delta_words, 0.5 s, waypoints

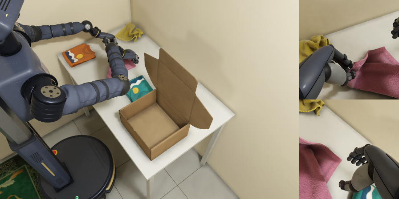R -134 1071 1056, -2 100 6, 77 -2 64, 56, tips 15 11 125, 21 82 125, 4 82 125, -12 83 122, -27 85 109. L -240 1095 1202, 28 88 -38, -85 4 -53, 2, tips 17 -36 124, 21 -54 126, 4 -52 125, -13 -48 122, -28 -49 110. Base. Camera 1933, 0 81 59, 100 0 0

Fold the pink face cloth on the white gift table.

R right 1 down 34 away 27 tipaway 1 ccw 2t500500500i500500500m500500500r500500500l500499500 L right 0 close 2t500490497i499506498m500502499r500500500l500500500 B500500500
